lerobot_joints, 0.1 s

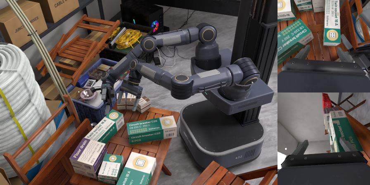R joints 10 89 7 31 70 69 148, 730 -16 645, 30 95 -2, 0 -2 -100, 110. L joints 1 84 60 72 63 -92 106, 620 10 634, 47 34 -81, 59 -81 0, 94. Torso joints 274. Camera 805 1098 1684, -17 -73 -66, -95 30 -8
{"right_j1.pos": 9.8, "right_j2.pos": 89.4, "right_j3.pos": 6.6, "right_j4.pos": 31.0, "right_j5.pos": 70.4, "right_j6.pos": 69.5, "right_j7.pos": 147.5, "right_grip.pos": 100, "left_j1.pos": 1.3, "left_j2.pos": 83.8, "left_j3.pos": 60.4, "left_j4.pos": 72.3, "left_j5.pos": 63.3, "left_j6.pos": -92.0, "left_j7.pos": 106.0, "left_grip.pos": 85, "t1.pos": 274.0}

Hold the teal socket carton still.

{"right_j1.pos": 9.6, "right_j2.pos": 89.3, "right_j3.pos": 6.6, "right_j4.pos": 31.6, "right_j5.pos": 70.0, "right_j6.pos": 70.2, "right_j7.pos": 147.4, "right_grip.pos": 100, "left_j1.pos": 1.3, "left_j2.pos": 83.8, "left_j3.pos": 60.4, "left_j4.pos": 72.3, "left_j5.pos": 63.3, "left_j6.pos": -92.0, "left_j7.pos": 106.0, "left_grip.pos": 85, "t1.pos": 274.0}
